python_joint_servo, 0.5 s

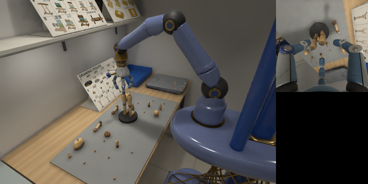R joints -4 31 -12 91 8 58 49, 557 -44 1029, 0 1 -100, 50 -87 0, 69, tips 0 -42 147, 37 22 146, -37 21 147. Torso joints 591. Base. Camera 111 728 1514, 36 -79 -50, -92 -40 -3
arm.servo_j([-0.062, 0.547, -0.212, 1.593, 0.139, 1.012, 0.854])
arm.gripper.move(0.069)
arm.move_thumb(0.000, -0.042, 0.147)
arm.move_index(0.037, 0.022, 0.146)
arm.move_middle(-0.037, 0.021, 0.147)
torso.move(0.591)
base.move(0.000, 0.000, 0.000)

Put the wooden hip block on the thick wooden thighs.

arm.servo_j([-0.061, 0.551, -0.212, 1.589, 0.139, 1.014, 0.853])
arm.move_index(0.037, 0.021, 0.147)
arm.move_middle(-0.037, 0.021, 0.146)
base.move(0.030, 0.016, 0.000)
